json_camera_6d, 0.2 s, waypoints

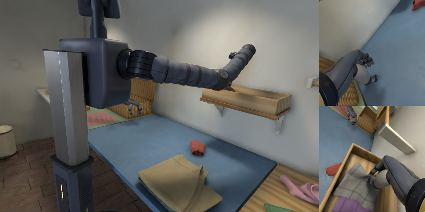R 394 -112 1033, -1 98 20, -50 -17 85, 0, tips 15 33 124, 17 49 125, 6 45 63, -10 43 56, -22 42 51. L -186 65 1376, 9 95 31, -95 17 -25, 36, tips 15 -21 125, 21 -73 125, 4 -72 125, -13 -73 122, -27 -75 109. Base. Camera 556, 5 -96 -27
{"right": {"position": [0.394, -0.112, 1.033], "rotation": [-0.865, 0.090, -0.494, -0.502, -0.175, 0.847], "gripper": 0.000, "thumb": [0.015, 0.033, 0.124], "index": [0.017, 0.049, 0.125], "middle": [0.006, 0.045, 0.063], "ring": [-0.010, 0.043, 0.056], "little": [-0.022, 0.042, 0.051]}, "left": {"position": [-0.186, 0.065, 1.376], "rotation": [0.286, 0.273, -0.918, -0.954, 0.169, -0.247], "gripper": 0.036, "thumb": [0.015, -0.021, 0.125], "index": [0.021, -0.073, 0.125], "middle": [0.004, -0.072, 0.125], "ring": [-0.013, -0.073, 0.122], "little": [-0.027, -0.075, 0.109]}, "base": [0.000, 0.000, 0.000]}

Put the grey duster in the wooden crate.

{"right": {"position": [0.393, -0.109, 1.036], "rotation": [-0.862, 0.092, -0.498, -0.506, -0.175, 0.845], "gripper": 0.000, "thumb": [0.018, 0.062, 0.112], "index": [0.023, 0.020, 0.109], "middle": [0.006, 0.045, 0.063], "ring": [-0.010, 0.044, 0.056], "little": [-0.021, 0.042, 0.051]}, "left": {"position": [-0.187, 0.065, 1.376], "rotation": [0.286, 0.273, -0.918, -0.954, 0.169, -0.247], "gripper": 0.036, "thumb": [0.015, -0.021, 0.125], "index": [0.021, -0.072, 0.125], "middle": [0.004, -0.072, 0.125], "ring": [-0.013, -0.073, 0.122], "little": [-0.027, -0.075, 0.109]}, "base": [0.000, 0.000, 0.000]}
